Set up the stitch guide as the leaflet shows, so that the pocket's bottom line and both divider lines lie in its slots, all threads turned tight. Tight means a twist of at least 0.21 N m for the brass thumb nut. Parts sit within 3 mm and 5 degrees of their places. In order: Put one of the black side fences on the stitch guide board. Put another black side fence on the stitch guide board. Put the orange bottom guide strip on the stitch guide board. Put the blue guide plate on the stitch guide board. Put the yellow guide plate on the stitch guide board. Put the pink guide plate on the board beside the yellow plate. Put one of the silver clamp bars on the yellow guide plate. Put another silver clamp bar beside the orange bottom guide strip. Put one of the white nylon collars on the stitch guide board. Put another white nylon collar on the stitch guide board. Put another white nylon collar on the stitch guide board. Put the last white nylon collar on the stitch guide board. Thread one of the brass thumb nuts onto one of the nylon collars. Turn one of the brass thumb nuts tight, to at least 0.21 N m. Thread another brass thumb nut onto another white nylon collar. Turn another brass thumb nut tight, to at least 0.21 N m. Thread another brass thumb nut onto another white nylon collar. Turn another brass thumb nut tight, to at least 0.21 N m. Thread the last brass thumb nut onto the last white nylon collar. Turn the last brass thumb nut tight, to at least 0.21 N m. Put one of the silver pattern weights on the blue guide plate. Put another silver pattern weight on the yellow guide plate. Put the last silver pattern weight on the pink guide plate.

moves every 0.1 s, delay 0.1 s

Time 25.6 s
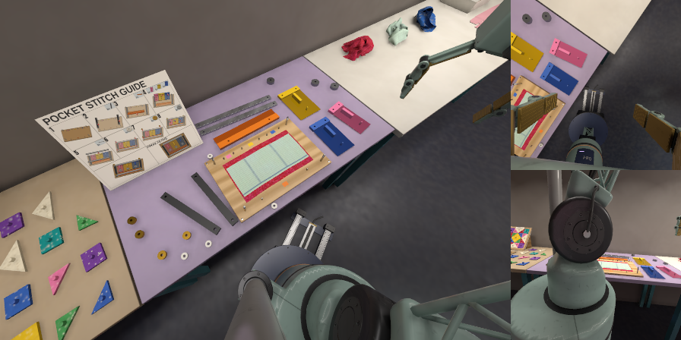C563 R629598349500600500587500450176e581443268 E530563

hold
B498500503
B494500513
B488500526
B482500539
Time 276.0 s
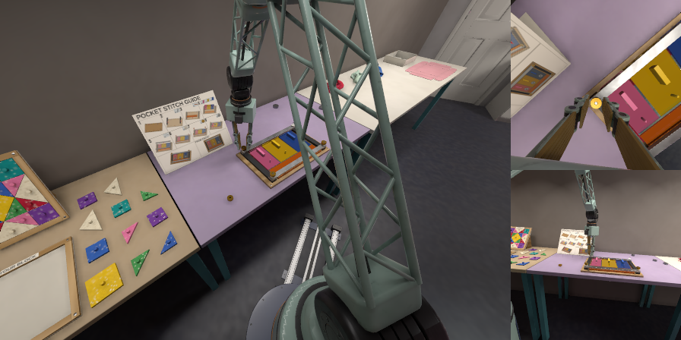C548 R485657437500600500599500489034e512484363 E487548

R500500500500459500500
R500500500500458499500
R500500500500458499500
R500500500500458500500
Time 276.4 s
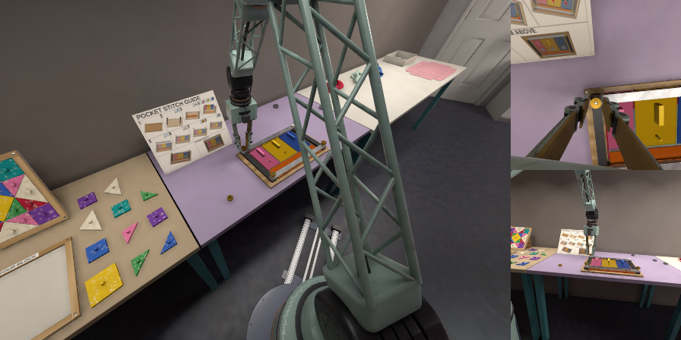C548 R485657437500600500588500548034e511484363 E487548

R501500500500459500500
R500500500500459500500
R500500500500458500500
R500500500500458500500
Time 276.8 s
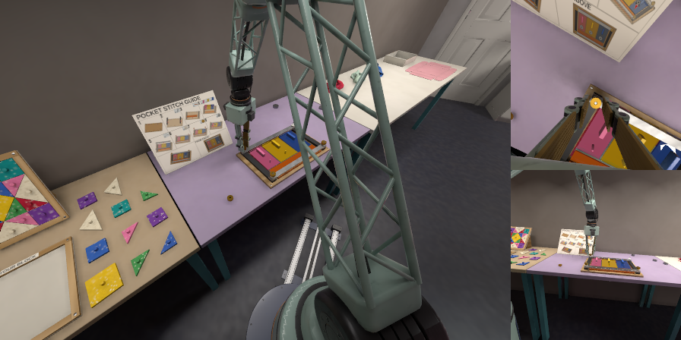C548 R485657437500600500544500590034e511484363 E487548

R500500500500458500500
R500500500500458500500
R500500500500459500500
R500500500500459500500
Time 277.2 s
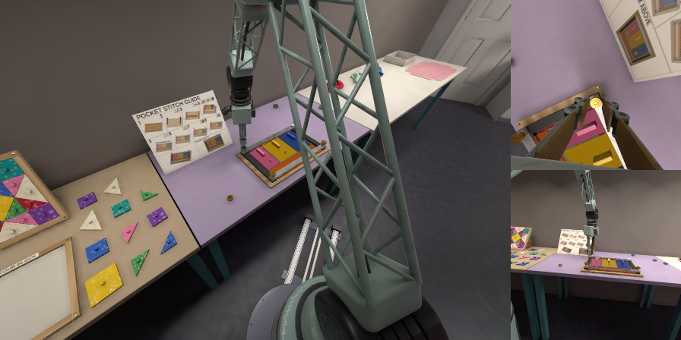C548 R485657437500600500484500599034e511484363 E487548

R500500500500459500500
R500500500500458500500
R500500500500458500500
R500500500500458500500
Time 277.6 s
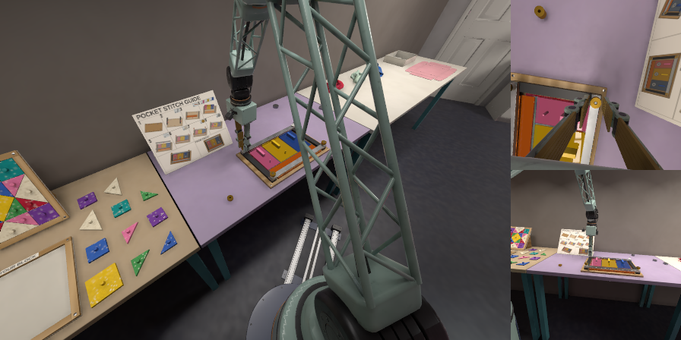C548 R485657437500600500431500572034e511484363 E487548

R500500500500458500500
R500500500500465500485
R500500500500481500500
R500500500500494500500
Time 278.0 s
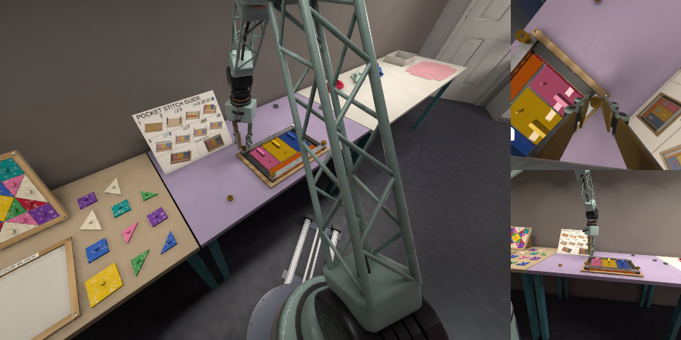C548 R485657437500600500403500526033e511484363 E487548

hold
hold
hold
R500500500500507500500
R500500500500522500490
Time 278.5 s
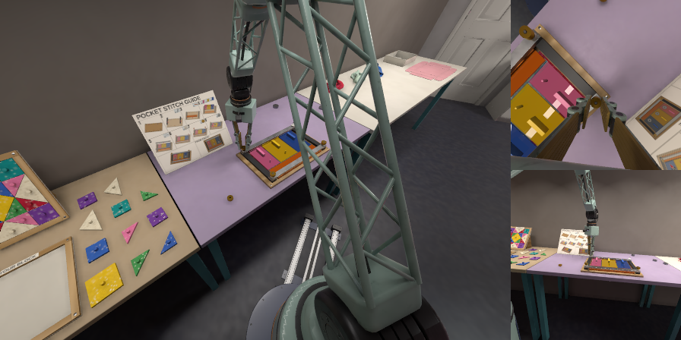C548 R485657437500600500403500525025e511484363 E487548

R500500500500535500500
R500500500500541500500
R500500500500541500500
R500500500500541500500
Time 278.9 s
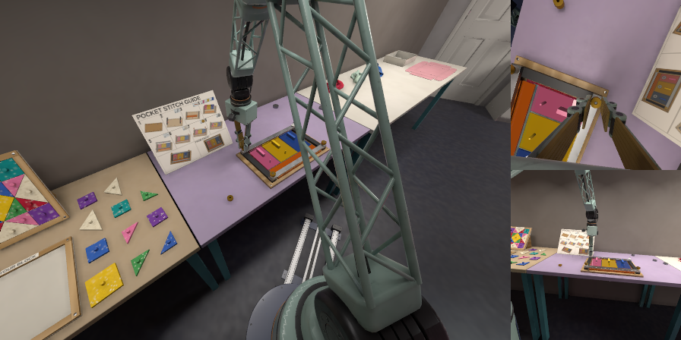C548 R485657437500600500427500569025e511484363 E487548

R500500500500541500500
R500500500500541500500
R500500500500541500500
R500500500500542500500
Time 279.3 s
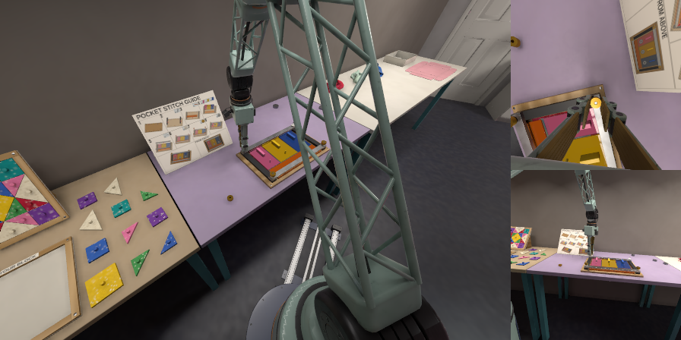C548 R486657437500600500478500598025e511484363 E487548

R499500500500541500500
R499500500500541500500
R500500500500541500500
R500500500500541500500
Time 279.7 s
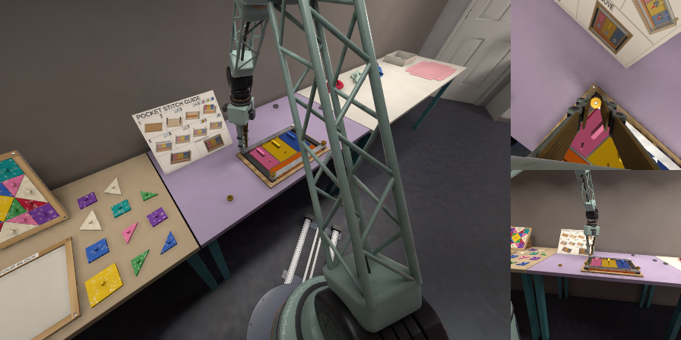C548 R485657437500600500538500592025e511484363 E487548

R500500500500541500500
R500500500500541500500
R500500500500541500500
R500500500500542500500
